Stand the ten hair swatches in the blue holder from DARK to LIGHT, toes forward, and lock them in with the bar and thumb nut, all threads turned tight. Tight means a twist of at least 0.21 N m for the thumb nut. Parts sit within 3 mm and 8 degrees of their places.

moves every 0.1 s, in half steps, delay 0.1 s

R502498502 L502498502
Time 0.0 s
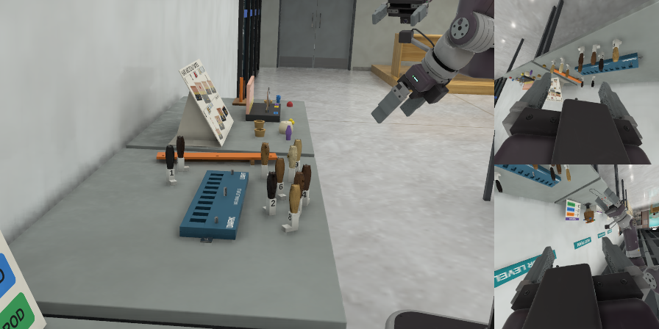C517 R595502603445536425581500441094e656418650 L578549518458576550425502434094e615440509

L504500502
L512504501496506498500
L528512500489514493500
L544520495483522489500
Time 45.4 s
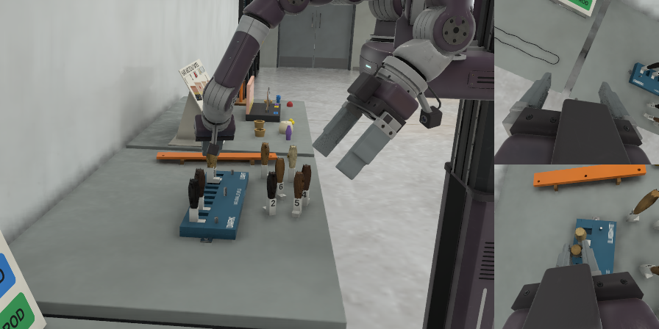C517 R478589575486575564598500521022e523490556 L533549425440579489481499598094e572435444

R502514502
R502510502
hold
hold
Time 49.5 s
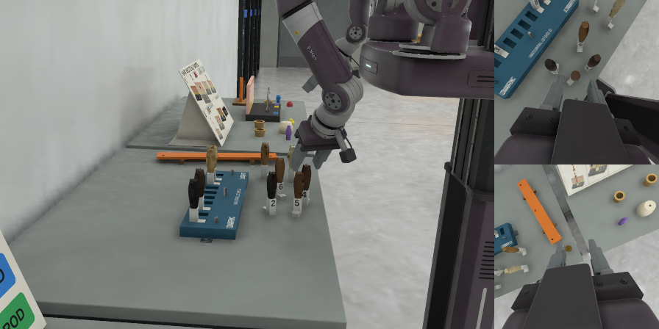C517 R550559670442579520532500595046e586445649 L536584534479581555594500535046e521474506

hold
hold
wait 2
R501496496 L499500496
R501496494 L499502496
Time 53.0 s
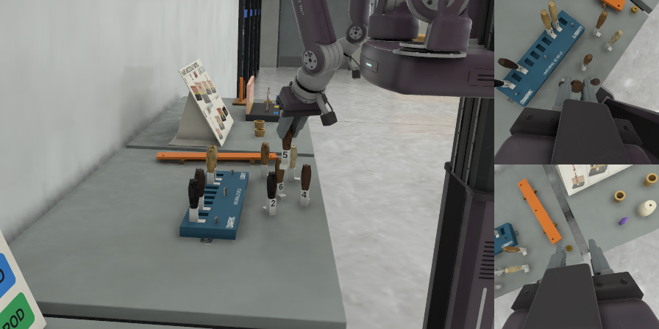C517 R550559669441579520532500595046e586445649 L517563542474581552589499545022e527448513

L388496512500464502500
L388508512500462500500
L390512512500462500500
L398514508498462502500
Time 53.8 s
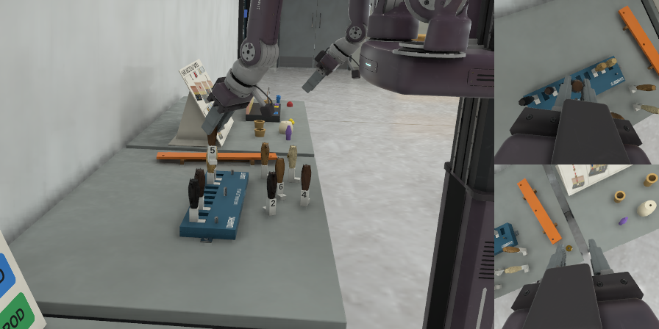C517 R550559669442579520532500595046e586445649 L477567547452581533556500583022e523455522

L449514502498460500500
L458514502498462500500
L466516503498462500500
L478520502498462502500
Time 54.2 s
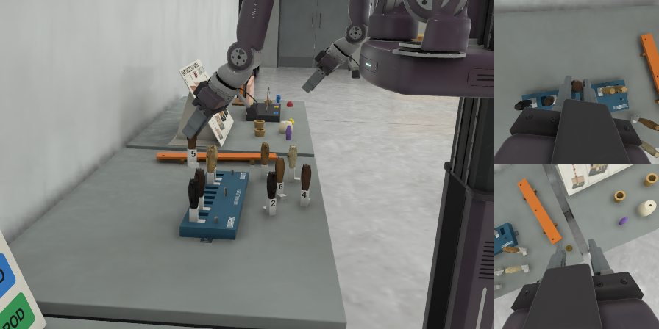C517 R550559669442579520532500595046e586445649 L466570548445581518531499595022e522460528

L493524504498462502500
L509524502498462500500
L522520498498460500500
L527516495498460500500
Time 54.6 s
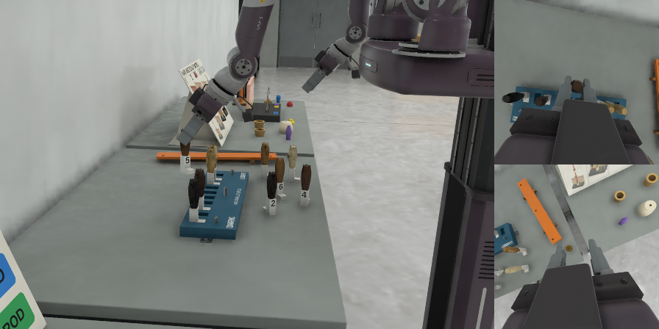C517 R550559669442579520532500595046e586445649 L464576550442581502503500600022e523466536

L527512495500462500500
L527512495500464500500
L525510493498464500500
L525510493498462500500
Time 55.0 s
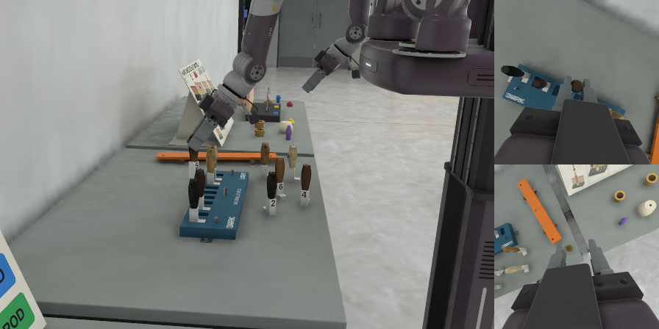C517 R550559669442579520532500595046e586445649 L470579549444581483471500596022e526469543

L523510493500462500500
L523512493500462500500
L519514492500464500500
L513522495500476500500
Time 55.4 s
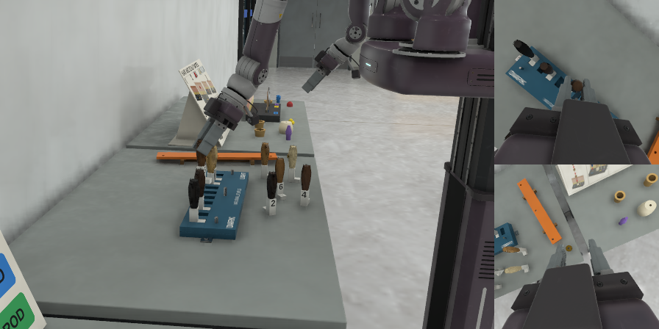C517 R550559669442579520532500595046e586445648 L474581549450581470449500586022e527473547

L507528496500488500500
L504518497
hold
hold
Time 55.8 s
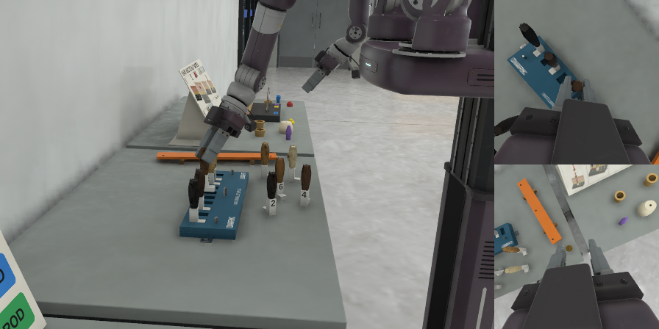C517 R550559669442579520532500595046e586445648 L475586548453581466442500581022e527477548

hold
hold
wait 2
L501508494500498500500
L502516489
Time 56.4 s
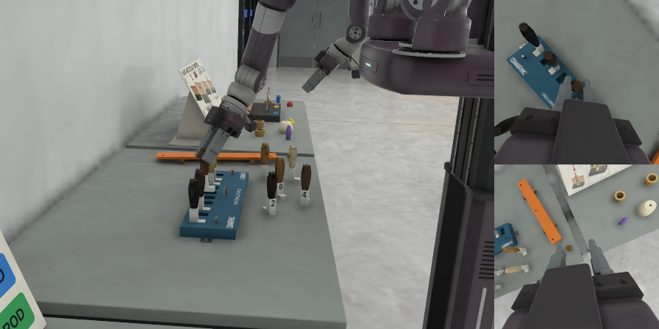C517 R550559669442579520532500595046e586445649 L475587548453581466441500581022e527478548

L502518491
L501516496
L502514498
L502512500
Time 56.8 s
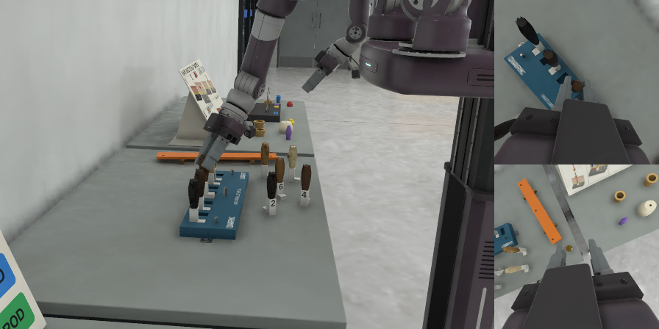C517 R550559669442579520532500595046e586445649 L475591547453581465441500581022e526482548

L502508500
hold
hold
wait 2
L502502498
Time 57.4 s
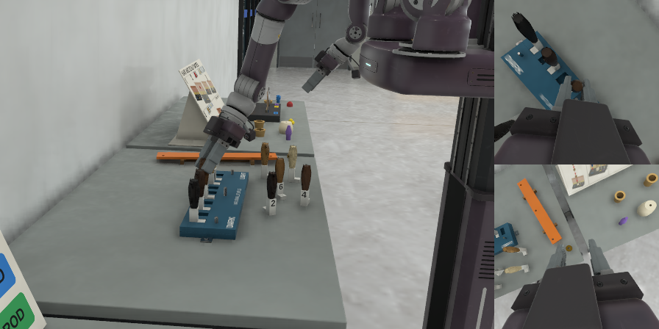C517 R550559669442579520532500595046e586445649 L475592547453581466441500581022e526483548

L502506498500500500510
L502504498500500500507
hold
hold
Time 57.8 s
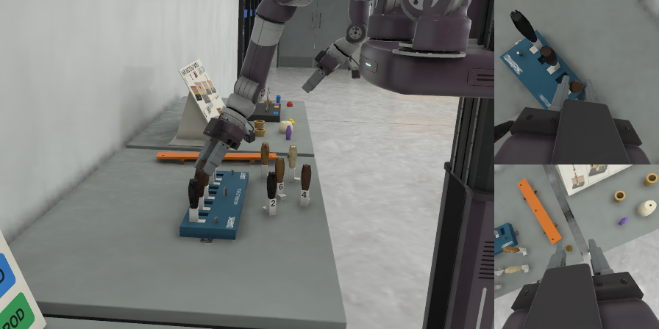C517 R550559669442579520532500595046e586445649 L475593547453581465441500581029e526484548

L504494499
L506468499
L512440498500502502517
L539432492500504500500
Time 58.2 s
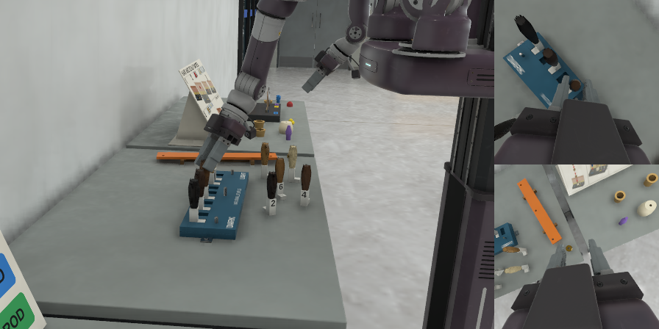C517 R550559669442579520532500595046e586445649 L476587547452581466442500581044e527477548

L571442486500504500500
L593462484500504500500
L603484484498506500500
L607502483498506500500
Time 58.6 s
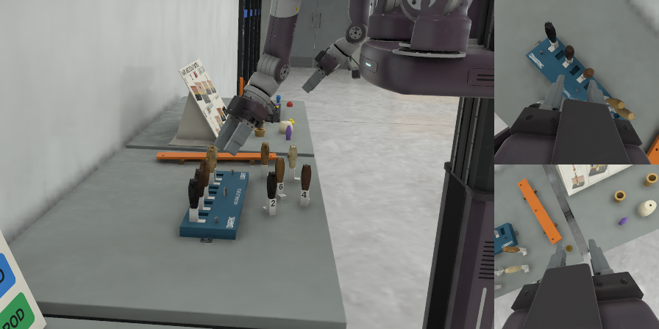C517 R550559669442579520532500595046e586445649 L496579545451581469446500584046e536465551

L604510481498506500500
L602514482500506500500
L599516484500506500500
L581516486500504500500
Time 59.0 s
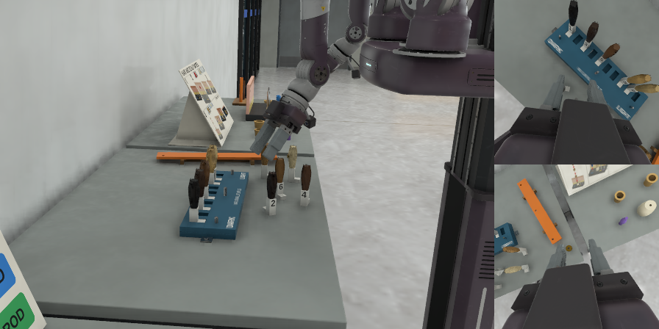C517 R550559669442579520532500595046e586445649 L515581543449581470449499586046e547466557

L557512489500504498500
L531506492500504498500
hold
hold
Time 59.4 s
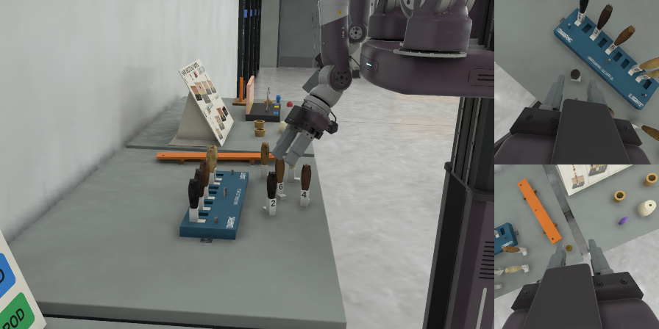C517 R550559669442579520532500595046e586445648 L523583542449581472452500587046e553467560

hold
hold
L502500498
hold
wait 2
